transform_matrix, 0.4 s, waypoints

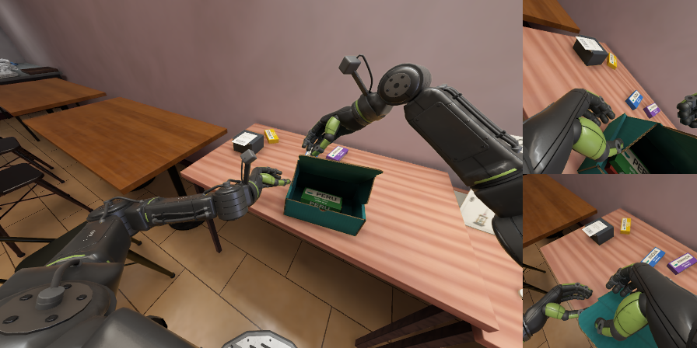R 532 55 238, -39 44 -81, 89 39 -22, 52, tips 15 14 124, 21 80 125, 4 80 125, -12 81 122, -28 83 109. L 511 122 130, 64 -69 -34, -68 -71 19, 35, tips 15 -21 125, 21 -71 125, 4 -71 125, -12 -72 122, -27 -74 110. Base. Camera 102 32 490, 72 28 -64, 36 -93 0
right matrix: -0.214 0.895 -0.392 0.532 0.812 0.386 0.438 0.055 0.543 -0.224 -0.809 0.238; gripper: 0.052; thumb: 0.015 0.014 0.124; index: 0.021 0.080 0.125; middle: 0.004 0.080 0.125; ring: -0.012 0.081 0.122; little: -0.028 0.083 0.109
left matrix: 0.372 -0.675 0.637 0.511 -0.110 -0.713 -0.692 0.122 0.922 0.188 -0.340 0.130; gripper: 0.035; thumb: 0.015 -0.021 0.125; index: 0.021 -0.071 0.125; middle: 0.004 -0.071 0.125; ring: -0.012 -0.072 0.122; little: -0.027 -0.074 0.110
base: 0.000 0.000 0.000

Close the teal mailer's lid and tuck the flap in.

right matrix: -0.214 0.895 -0.392 0.532 0.812 0.386 0.438 0.055 0.544 -0.225 -0.809 0.238; thumb: 0.015 0.013 0.125; middle: 0.004 0.080 0.126; ring: -0.013 0.081 0.122
left matrix: 0.304 -0.769 0.562 0.513 -0.128 -0.618 -0.776 0.125 0.944 0.164 -0.286 0.100; gripper: 0.034; thumb: 0.015 -0.022 0.125
